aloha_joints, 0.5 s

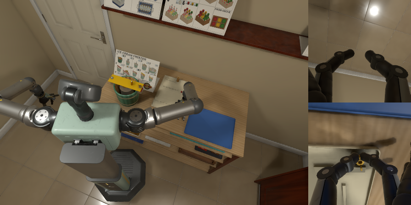R joints 90 76 -121 81 -63 6 -73, 404 -586 28, -8 2 -100, -98 20 8, 0, tips 0 -10 144, 23 90 139, 0 7 146, -23 91 138. L joints 98 79 -124 93 -63 -1 95, 420 544 52, 1 1 -100, -99 15 -1, 19, tips 0 19 145, 23 -102 129, 0 -17 147, -23 -103 129. Torso joints 840. Base. Camera -328 -308 1327, 53 -2 -85, 1 -100 3
[1.702, 1.378, -2.162, 1.627, -1.100, -0.011, 1.658, 0.15, 0.000, 0.019, 0.145, 0.023, -0.102, 0.129, 0.000, -0.017, 0.147, -0.023, -0.103, 0.129, 1.575, 1.327, -2.116, 1.412, -1.108, 0.107, -1.272, 0.00, 0.000, -0.010, 0.144, 0.023, 0.090, 0.139, 0.000, 0.007, 0.146, -0.023, 0.091, 0.138, 0.840, 0.000, 0.000, 0.000]

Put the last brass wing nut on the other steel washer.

[1.701, 1.377, -2.163, 1.625, -1.100, -0.010, 1.658, 0.15, 0.000, 0.019, 0.145, 0.023, -0.102, 0.130, 0.000, -0.018, 0.147, -0.023, -0.103, 0.128, 1.655, 1.296, -2.033, 1.436, -1.270, 0.114, -1.063, 0.00, 0.000, -0.004, 0.141, 0.023, 0.078, 0.145, 0.000, -0.003, 0.142, -0.023, 0.086, 0.141, 0.840, 0.000, 0.000, 0.000]
